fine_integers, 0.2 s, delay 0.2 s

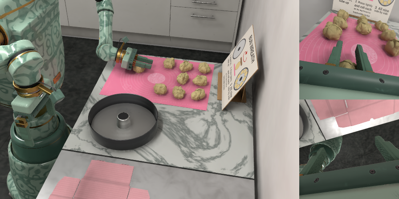R 342 -418 308, 0 0 -100, 0 -100 0, 110. L 443 317 39, 97 9 -21, 9 -100 1, 30. Base. Camera 794 -999 964, -20 74 -64, 97 26 0
34210,-41772,30788,-31386,10,-51,11000,44317,31688,3941,-23999,-1164,-19384,2998,0,0,0

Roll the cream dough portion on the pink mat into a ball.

34215,-41798,30786,-31381,10,-49,11000,42606,24188,4194,-24043,-1168,-19320,2994,8,-2,0
